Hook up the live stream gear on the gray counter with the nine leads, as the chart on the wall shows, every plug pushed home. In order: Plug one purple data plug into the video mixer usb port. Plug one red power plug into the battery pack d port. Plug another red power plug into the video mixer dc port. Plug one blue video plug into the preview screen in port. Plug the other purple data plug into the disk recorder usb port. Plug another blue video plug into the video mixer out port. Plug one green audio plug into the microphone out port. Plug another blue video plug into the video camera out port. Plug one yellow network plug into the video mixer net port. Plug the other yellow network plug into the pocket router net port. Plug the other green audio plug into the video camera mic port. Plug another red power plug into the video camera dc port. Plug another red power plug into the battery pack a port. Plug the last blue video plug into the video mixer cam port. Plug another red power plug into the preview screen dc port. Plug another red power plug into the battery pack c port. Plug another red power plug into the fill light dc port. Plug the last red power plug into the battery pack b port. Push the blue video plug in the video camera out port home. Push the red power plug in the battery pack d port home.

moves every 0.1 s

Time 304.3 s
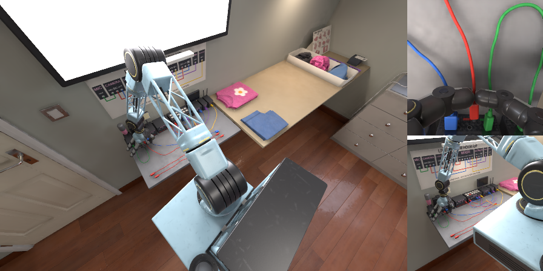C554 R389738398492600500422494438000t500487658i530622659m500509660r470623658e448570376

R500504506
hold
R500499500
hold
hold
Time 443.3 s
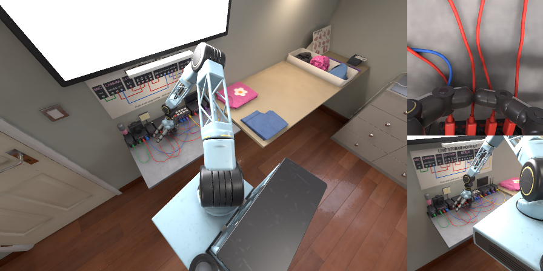C554 R431742428484599494423484438000t500485659i530625657m500508661r470624657e504581401

Rt500512493i500493506m500485490r500493506
Rt500513493i500492507m500483489r500493506
Ri500492506r500492506
Ri500492506r500492506
Ri500492506r500492506
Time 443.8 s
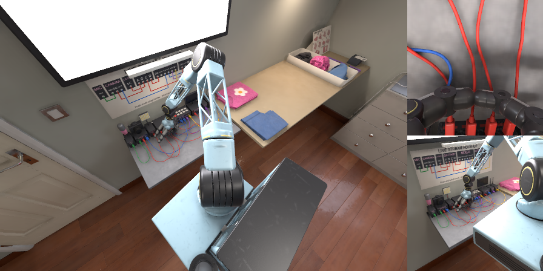C554 R431742428484599494423484438000t500488658i530614666m500506659r470615665e504581401

Ri500492505r500492505
Ri500492505r500492505
Rt500509495i500504497m500487492r500506496
Ri500510493r500510493
hold
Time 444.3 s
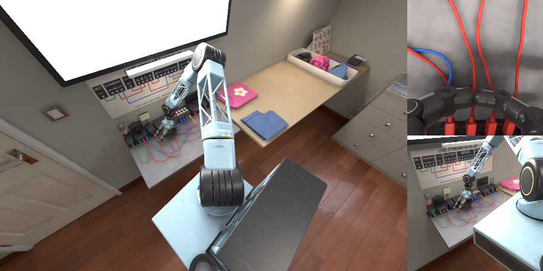C554 R431742428484598494424484438000t500488658i530612667m500506659r470617663e504581401

Ri500509493r500506495
Ri500509493
Ri500509493r500503497
Ri500507494r500503497
Rr500503497
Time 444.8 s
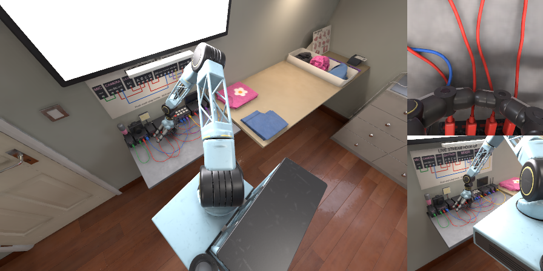C554 R431742428484599494424484438000t500488658i530624657m500506659r470622659e504581401

Ri500503497
Ri500503497
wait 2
R499497502502500497500
R497494504504501495500i500502498
R493492506505501494500
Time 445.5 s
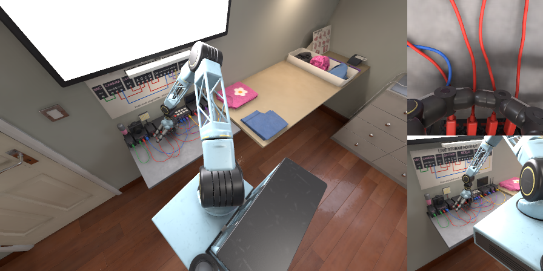C555 R431741428487599496423488438000t500488658i530627655m500506659r470623659e499579400

R492492508505502494500
R491495510503501496500
R490497511
R493500509
R495502507
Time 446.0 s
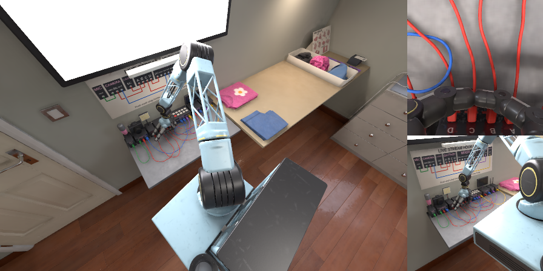C554 R428739431493600501421495439000t500488658i530628654m500506659r470623659e491576398

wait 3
R497500502
hold
R497499502
hold
R497498502
R498498502
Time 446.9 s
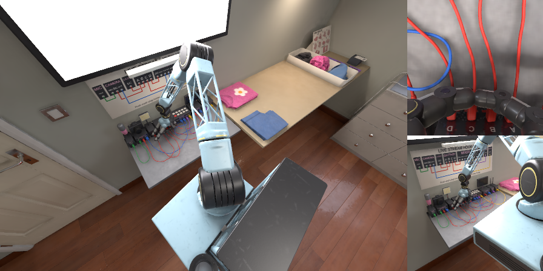C554 R428739432493600501421495439000t500488658i530628654m500506659r470623659e491576398

R498497503
hold
hold
hold
Rr500504497
R496499503
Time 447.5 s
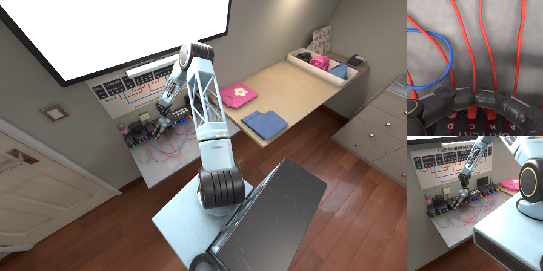C554 R428738432493600501421495439000t500488658i530628654m500506659r470623658e492576398

R495499505
R495499505
R496499505
R496499505
R495499505
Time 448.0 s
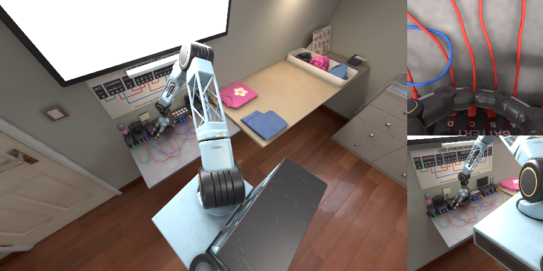C554 R427738433493600500421495439000t500488658i530628654m500506659r470626655e491576398

R495499505
R495499505
hold
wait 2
R496500505
R495500506
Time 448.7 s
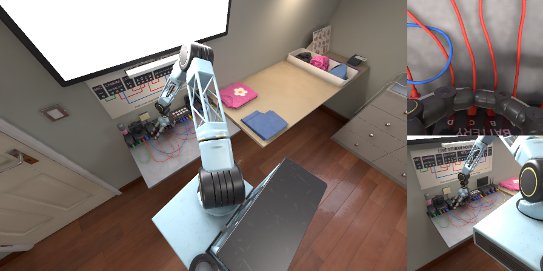C554 R427738433493600500421495439000t500489658i530628654m500506659r470626655e491577398

hold
R495499506
R495499507
hold
hold
hold
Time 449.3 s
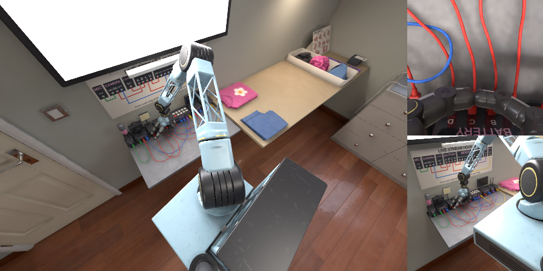C554 R426738434493600500421495439000t500489658i530628654m500506659r470626655e491577399

R495500506t500497501i500497502m500506501r500499501
Rt500493501m500511501
R495500505t500489501i500499501m500515501
R496500504t500489501i500502498m500512501r500499501
R498498503t500489502i500503497m500505500r500499501
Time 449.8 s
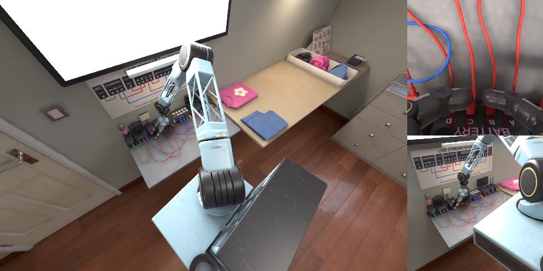C554 R426738433493600501421495439015t500483656i530623659m500521660r470625656e491577398

R500495503t500491502i500503497m500499500
R501492500t500493502m500496500
R504491496t500499501
R513492496498498503500t500503500
R522496499496496506500t500505500i500504496
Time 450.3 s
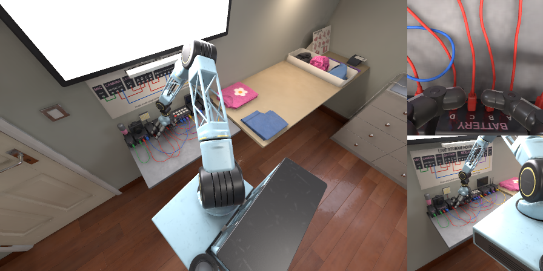C554 R430734433491600500423493437017t500477658i530622659m500517660r470624657e495574398

R526502504495496507500
R521506506494496507500
R511506504496497505500
R505503502i500503497
hold
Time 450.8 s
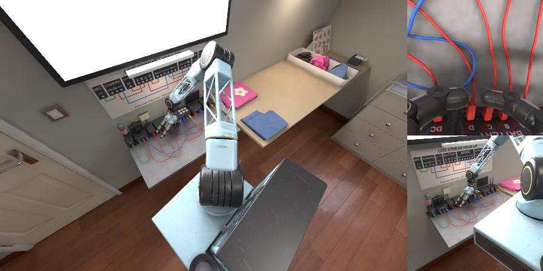C555 R436736434483598493427482434013t500480658i530622660m500517660r470624657e513580401

hold
Ri500503497
hold
R500501500
R500507499
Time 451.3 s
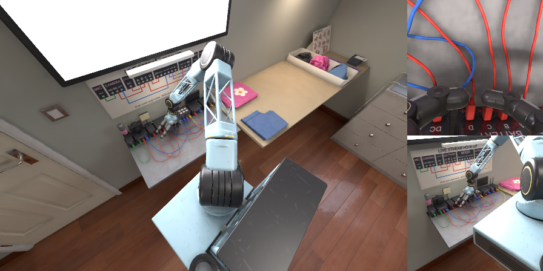C554 R436736434483598493427483434013t500481658i530621661m500517660r470624657e513580402

R501514498i500503497
R500516497
R499513498
R500508499i500503497
hold
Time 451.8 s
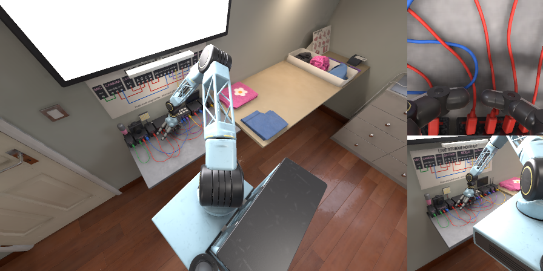C554 R436742434483598493427483434013t500481658i530619662m500517660r470624657e511584403

Ri500503497
R500501500i500503497
Ri500503497
Rt500503500i500507494m500496500
Rt500505500m500495500
Rm500495500
Rt500504500m500495500
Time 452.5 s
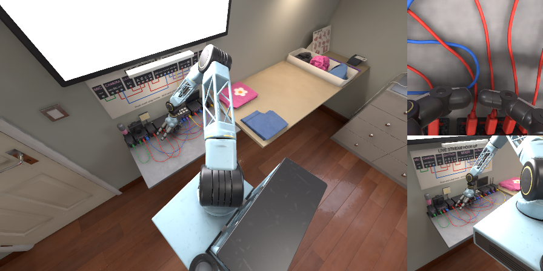C554 R436742433483598493427483434006t500484658i530623658m500513660r470624657e511584403

Rt500504500m500495500
Rt500504500m500495500
Rt500504500m500495500
Rt500504500m500494500
Rt500504500
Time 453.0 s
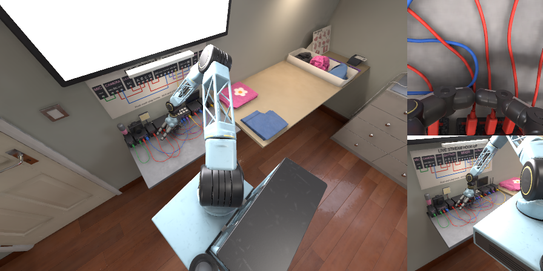C554 R436742433483598493427483434000t500488659i530624657m500509662r470624657e511584403

Rt500505499m500499499
Rt500505497i500499501m500492495r500498502
Rt500509494i500496504m500485491r500493506
Rt500511492i500492507m500479487
Ri500503497r500504497
Ri500503497
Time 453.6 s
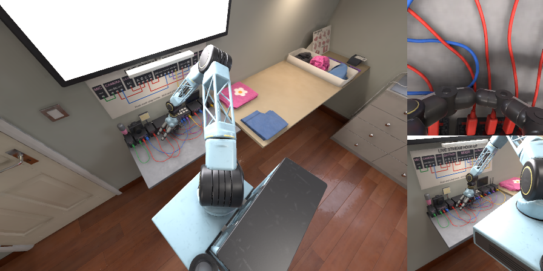C554 R436742433483598493427483434000t500489659i530620661m500508661r470619661e511584403

Ri500504497
Ri500504497
hold
Ri500503497
Ri500503497
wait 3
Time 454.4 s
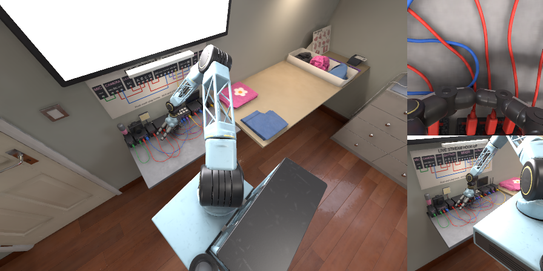C554 R436742433483598493427483434000t500489659i530625657m500508661r470626656e511584403

R498496501501502497500i500504497
R496492502503504495500
R494490503504505494500
R494491506505505494500i500499500
R494494508i500499501
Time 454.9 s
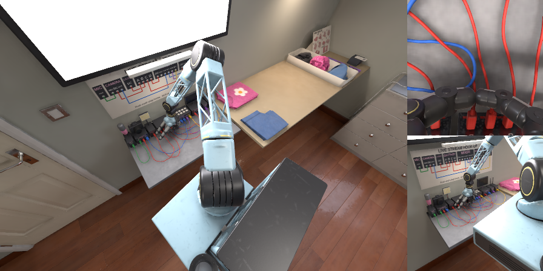C554 R436739434490599498422491438000t500489659i530627654m500508661r470626656e501578400

R493496507502501498500
R495497507i500499501
Ri500500501
hold
hold
